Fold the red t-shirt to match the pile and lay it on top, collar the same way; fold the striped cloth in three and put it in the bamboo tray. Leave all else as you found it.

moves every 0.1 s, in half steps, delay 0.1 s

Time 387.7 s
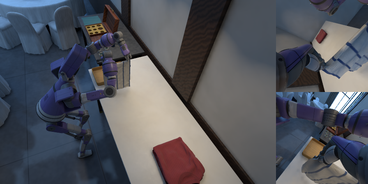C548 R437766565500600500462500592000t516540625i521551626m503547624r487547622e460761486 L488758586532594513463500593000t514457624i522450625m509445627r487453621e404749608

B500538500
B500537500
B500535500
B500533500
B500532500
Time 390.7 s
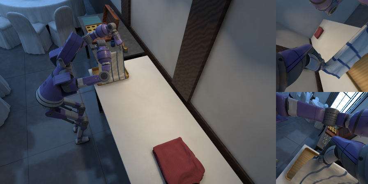C548 R419772606500600500461500592000t516540625i521551626m503547624r487547622e445764525 L470764628531594514461500592000t514457624i522450625m509445627r487453621e386753650

R489522520 L489520523
R489522520 L489522523499498501500
R487522518 L489522523500498503500
R487522518 L487524521
R490524518 L487524521
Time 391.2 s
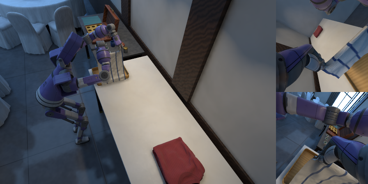C548 R416778611500600500460500592000t516540625i521551626m503547624r487547622e444767529 L466770634529595513460500591000t514457624i522450625m509445627r487453621e382758655

R490524518 L489524520
R490524518 L491524520499500501500
R489522517 L490524518
R490522516 L491522517
R491522514 L491522517e486510514
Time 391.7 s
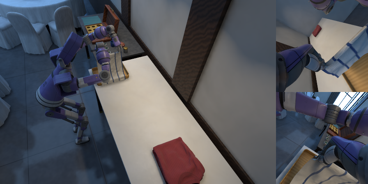C548 R413784616500600500460500592000t516540625i521551626m503547624r487547622e443770533 L464776639529595513460500592000t514457624i522450625m509445627r487453621e378762659

R493520513 L491520514e484506513
R493518513 L493520513499500501500
R494516511 L493520513
R494514508 L496514510
L497508506
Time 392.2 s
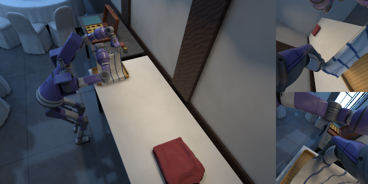C548 R412789619500600500460500592000t516540625i521551626m503547624r487547622e443772535 L462781643528595512460500592000t514457624i522450625m509445627r487453621e375765661

R499502501 L499502501
hold
hold
hold
hold
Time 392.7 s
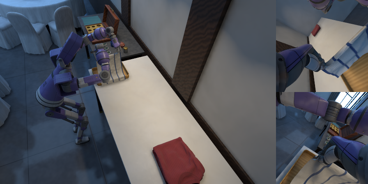C548 R412789620500600500460500592000t516540625i521551626m503547624r487547622e442772535 L461782643528595512460500592000t514457624i522450625m509445627r487453621e375765661

hold
hold
hold
hold
hold
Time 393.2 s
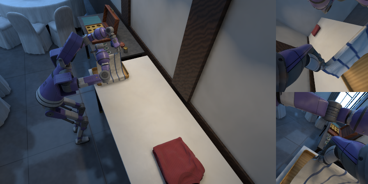C548 R412789620500600500460500592000t516540625i521551626m503547624r487547622e442772535 L461782643528595512460500592000t514457624i522450625m509445627r487453621e375765661

hold
hold
R497504506 L499504504
R496506510 L496506510
R494508511499498499500 L494508514497500500500
R494508511 L494508514
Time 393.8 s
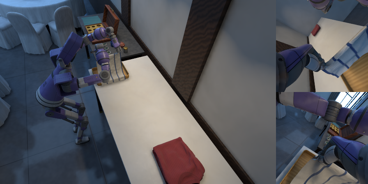C548 R411790621500600499460501591000t516540625i521551626m503547624r487547622e442773537 L461783644529595512460501592000t514457624i522450625m509446627r487453621e374766662

R494508514499500499500 L494510514
R493510516 L494510514497500500500
R493510516497500500500 L493510516
R493510516 L491510517497500500500
R491510517499500499500e493492516 L493512518
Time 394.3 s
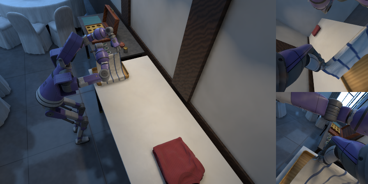C548 R409793625501600497459503591000t516540625i521551626m503547624r487547622e440773541 L459785648529595510460503592000t514458624i522450625m509446627r487453621e372768664

R491512517497500497500 L493512518497502500500
R491512517 L490512518
R491512517499500499500 L491512520497500500500
R490512518 L491512520497500500500
R491512517497500500500e493486513 L493512518
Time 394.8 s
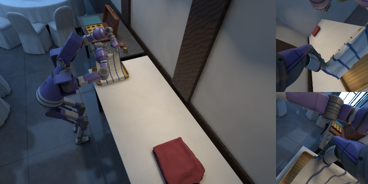C548 R407796630503600495459505591000t516540625i521551626m503547624r487547622e438772545 L457788653529596507461505592000t514458624i522450625m509446627r487453621e370770665

R491512517e493482510 L491512517499500501500
R493510518499500499500e491486511 L491510517497500500500
R493510516e493488510 L493510518497500500500
R494510514e494488508 L493512516
R493508513499500499500e493488510 L494510514497502500500
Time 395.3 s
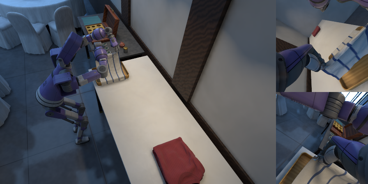C548 R405799635503600494459507591000t516540625i521551626m503547624r487547622e436768548 L454792658528596505461507592000t514458624i522450625m509446627r487453621e368771666

R493508513e493490510 L493508513
R494506511e494490508 L494508511
R496506510e496488504 L496504510
L497502506
hold
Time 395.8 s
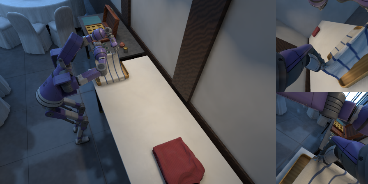C548 R404801637504600493459508591000t516540625i521551626m503547624r487547622e434765550 L453793661529596504462508592000t514458624i522450625m509446627r487453621e367773667

hold
hold
hold
hold
hold
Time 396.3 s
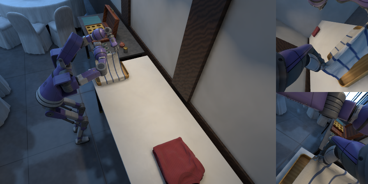C548 R404801637504600493459508591000t516540625i521551626m503547624r487547622e434765550 L453794661529596504462508592000t514458624i522450625m509446627r487453621e367773667

hold
hold
hold
hold
hold
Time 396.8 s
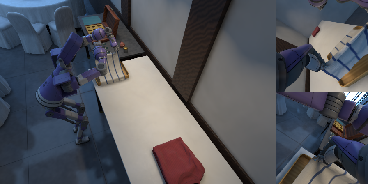C548 R404801637504600493459508591000t516540625i521551626m503547624r487547622e434765550 L453794661529596504462508592000t514458624i522450625m509446627r487453621e367773667

hold
hold
hold
R497500503 L499500504
R497502506501502501500e499486499 L499502507
R496502507e497484500 L497502508
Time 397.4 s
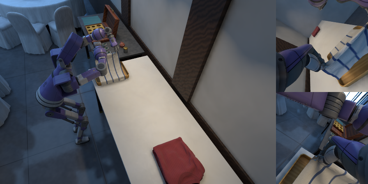C548 R403801638503600494460507591000t516540625i521551626m503547624r487547622e434764550 L453794662529596504462508592000t514458624i522450625m509446627r487453621e367773667

R497502506504500501500e500488497 L496502510
R496502507e500492497 L496504510
R497502508504500501500e499492501 L496504510501498501500
R496502510506500503500e500492500 L494502511
R494500508506502503500e500492500 L494500511
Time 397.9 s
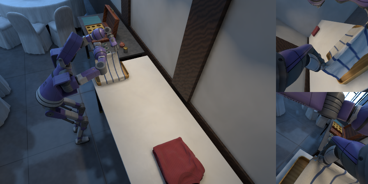C548 R402802640501600497459503591000t516540625i521551626m503547624r487547622e434762550 L451795665528596505461507592000t514458624i522450625m509446627r487453621e366773667

R497502508504502501500e500496500 L496502510
R497502508504500501500e500496500 L497504511501500501500
R497502508504500504500e499492499 L497504511e501500499
R496502507503500503500e499490499 L497502508e499494501
R496502507504500501500e500496500 L496502507e497494503
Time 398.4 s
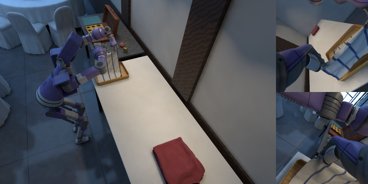C548 R401802643499600501460499592000t516540625i521551626m503547624r487547622e433760550 L450795667527596505461506592000t514458624i522450625m509446627r487453621e366772667

L496500507e499500501
R499500501
hold
L500500500
hold
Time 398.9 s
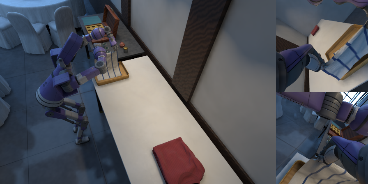C548 R401803643499600502460498592000t516540625i521551626m503547624r487547622e433760550 L450795668527596505461506592000t514458624i522450625m509446627r487453621e365772667

hold
hold
hold
hold
hold
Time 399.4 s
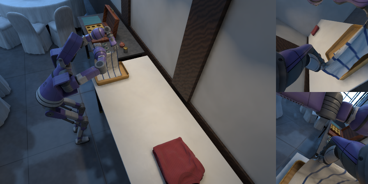C548 R401803643499600502460498592000t516540625i521551626m503547624r487547622e433760550 L450796668527596505461506592000t514458624i522450625m509446627r487453621e365772667

hold
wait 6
R501502496501502501500 L501500493501500501500
R503506489 L504502484
R503508486 L507504479503500503500
R504508487500502500500 L507504482503500503500
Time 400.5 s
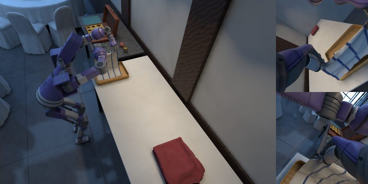C548 R401804642499600503461497592000t516540625i521551626m503547624r487547622e435760548 L451796666526596507461504592000t514458624i522450625m509446627r487453621e366772667

R504508487 L507504482503502500500
R501510487501502501500 L506506483503502500500
R501510490 L506508483503500503500
R500512494501502501500 L506510483503500503500
R500514497503504500500 L504512484503502503500
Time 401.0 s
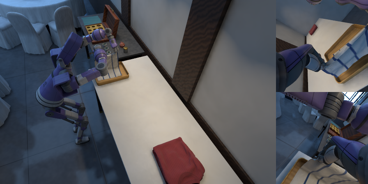C548 R402806639498600504462495593000t516540625i521551626m503547624r487547622e437762545 L452798661525596509462501593000t514457624i522450625m509446627r487453621e367773667

R499516499 L503514489
R499518499504502501500 L501516490501502501500
R499520499 L500522492503502500500
R500520497504502501500 L501526493503502500500
R499522499504502501500e504504493 L501528493
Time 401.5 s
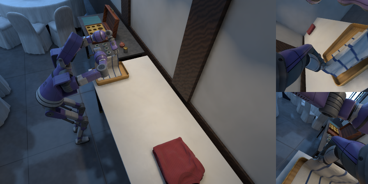C548 R401811639497600507464493593000t516540625i521551626m503547624r487547622e438764543 L453803658524596511464498593000t514457624i522450625m509446627r487453621e367775667

R500522497504502501500 L501526490501502501500
R500520497504502501500 L501526490503502503500
R500518494506502503500 L503522486504500501500
R500516492506502503500 L504518482504500501500
R504514487506502503500 L507514479504500501500
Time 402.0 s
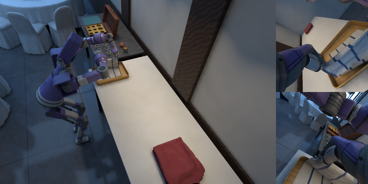C548 R401817637496599512466487593000t516540625i521551626m503547624r487547622e440767541 L453810655522596514465495593000t514457624i522450625m509445627r487453621e367778667

R506514483506502503500 L510514476504500501500e507500496
R509514480508502503500 L510514473504500501500e507498496
R509512477508502503500 L511514472504500501500e507496496
R507514476506500503500 L510514473504500501500e511504494
R507514479506500503500 L509514475504500501500e511506494
